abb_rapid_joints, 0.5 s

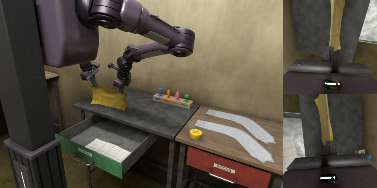R joints 65 32 -97 105 -40 -34 49, 450 24 932, 35 38 -86, 93 0 38, 2. L joints 26 60 -49 114 -57 -39 24, 452 223 930, 37 -11 -92, -93 0 -37, 2. Torso joints 857. Base. Camera -430 -634 1327, 80 48 -36, 51 -86 1
T_ROB_R: MoveAbsJ [65.2,32.5,-97.5,105.4,-40.4,-33.9,48.9], vmax, fine, tool0;
T_ROB_R: g_MoveTo 2.2;
T_ROB_L: MoveAbsJ [25.9,60.3,-48.7,113.9,-56.7,-38.7,23.6], vmax, fine, tool0;
T_ROB_L: g_MoveTo 2.2;
Set_torso [856.6];
Set_base [0.0,0.0,0.0];

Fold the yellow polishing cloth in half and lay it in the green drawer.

T_ROB_R: MoveAbsJ [61.1,47.2,-107.8,121.6,-19.1,-45.2,33.0], vmax, fine, tool0;
T_ROB_R: g_MoveTo 4.0;
T_ROB_L: MoveAbsJ [16.6,62.6,-57.7,126.6,-33.3,-53.6,14.3], vmax, fine, tool0;
T_ROB_L: g_MoveTo 4.0;
Set_base [-0.1,0.0,0.0];
